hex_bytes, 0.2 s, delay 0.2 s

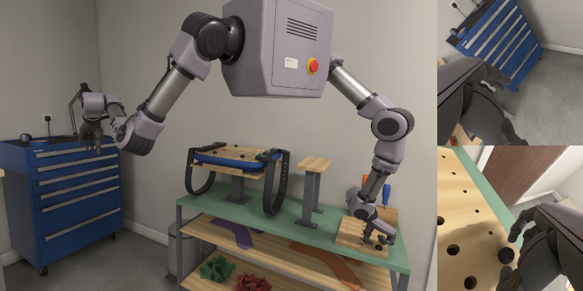R 631 532 848, 0 100 0, 100 0 -8, 21, tips 15 21 108, 23 72 110, 5 44 74, -11 40 66, -27 37 59. L -514 198 994, 0 100 0, 56 0 -83, 96, tips 15 12 123, 26 -105 124, 5 -106 125, -16 -106 122, -40 -102 103. Base. Camera 1263, 0 17 99, 100 -2 0

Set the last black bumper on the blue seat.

7FB808824800800800C70800800800800800800800800800800800800800800800800800800800800800000800800800800800800800800800800800800800800800800800800
